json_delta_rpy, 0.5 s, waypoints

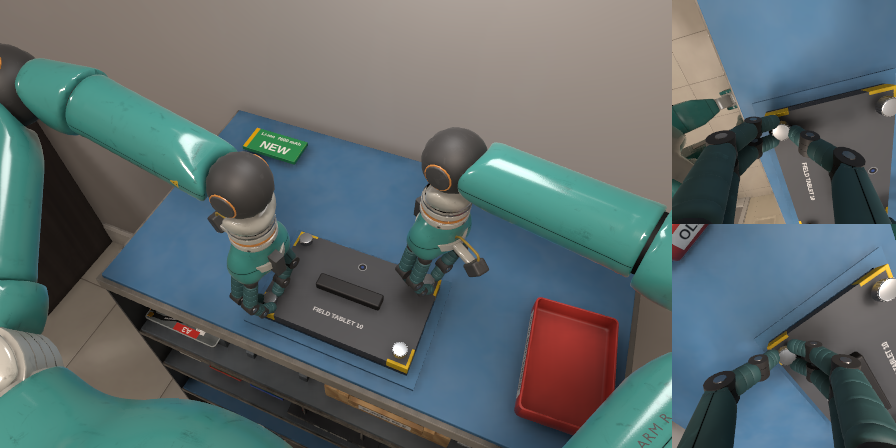R 475 -104 55, -1 0 -100, -83 55 1, 8, tips 0 -13 145, 12 12 146, -12 14 147. L 360 95 54, 1 0 -100, 95 -30 1, 8, tips 0 13 145, 12 -13 147, -12 -12 146. Base. Camera 64 -163 700, 55 27 -79, 41 -91 -4

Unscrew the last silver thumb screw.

{"right": {"position": {"x": 1.3, "y": 3.7, "z": -0.4}, "rotation": {"roll": 0.3, "pitch": -0.6, "yaw": 66.1}, "grip": 0.00, "thumb": {"thumb_x": 0.0, "thumb_y": 13.2, "thumb_z": -6.1}, "index": {"index_x": 0.0, "index_y": -10.3, "index_z": -4.4}, "middle": {"middle_x": 0.0, "middle_y": -11.7, "middle_z": -4.5}}, "left": {"position": {"x": -0.3, "y": 3.0, "z": -0.1}, "rotation": {"roll": -0.5, "pitch": 0.5, "yaw": 65.6}, "grip": 0.00, "thumb": {"thumb_x": 0.0, "thumb_y": -14.7, "thumb_z": -6.8}, "index": {"index_x": 0.0, "index_y": 12.7, "index_z": -4.9}, "middle": {"middle_x": 0.0, "middle_y": 10.0, "middle_z": -4.0}}, "base": {"forward": 0.0, "left": 0.1, "turn_left": 0.0}}
